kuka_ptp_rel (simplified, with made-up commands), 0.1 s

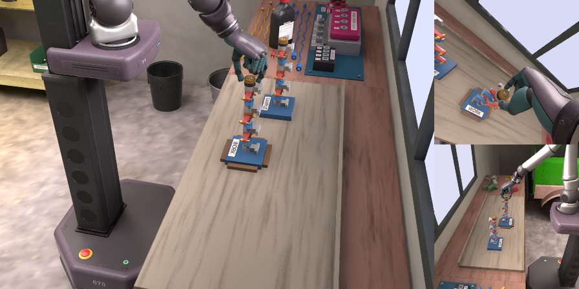R joints 46 15 23 119 37 17 -60, 481 -125 273, 0 -1 -100, 100 4 0, 17, tips 14 24 125, 15 69 126, 7 45 63, -10 43 56, -22 42 51. Torso joints 705. Base. Camera 663 -1207 864, -19 78 -59, 97 24 0

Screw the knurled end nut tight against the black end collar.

PTP_REL {A1 2.55, A2 2.90, A3 1.73, A4 -3.22, A5 -1.51, A6 6.87, A7 -8.29}
GRIP(20.8)
SET_middle({middle_x 0.0, middle_y -0.7, middle_z 1.8})
SET_ring({ring_x 0.0, ring_y -0.6, ring_z 1.2})
SET_little({little_x 0.5, little_y -0.1, little_z 1.6})
